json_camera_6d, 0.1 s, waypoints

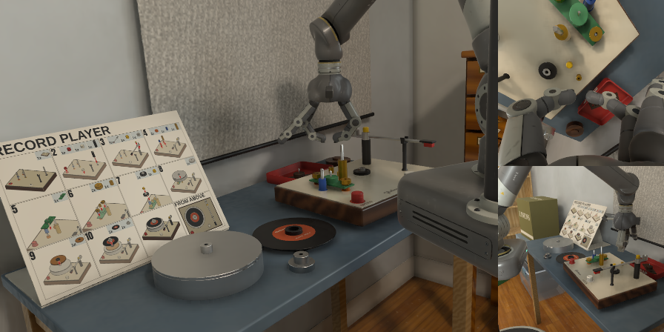R 211 -66 1242, 4 97 25, -98 -1 22, 16, tips 0 -21 158, 30 122 159, 0 18 160, -30 123 158. Base. Camera 390, -9 -97 -24
{"arm": {"position": [0.211, -0.066, 1.242], "rotation": [-0.214, 0.250, -0.944, -0.976, -0.014, 0.217], "gripper": 0.016, "thumb": [0.000, -0.021, 0.158], "index": [0.030, 0.122, 0.159], "middle": [0.000, 0.018, 0.160], "ring": [-0.030, 0.123, 0.158]}, "base": [0.000, 0.000, 0.000]}

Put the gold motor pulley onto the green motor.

{"arm": {"position": [0.214, -0.037, 1.249], "rotation": [-0.174, 0.255, -0.951, -0.984, -0.006, 0.178], "gripper": 0.016, "thumb": [0.000, -0.021, 0.158], "index": [0.030, 0.125, 0.156], "middle": [0.000, 0.019, 0.160], "ring": [-0.030, 0.124, 0.157]}, "base": [0.000, 0.000, -0.001]}
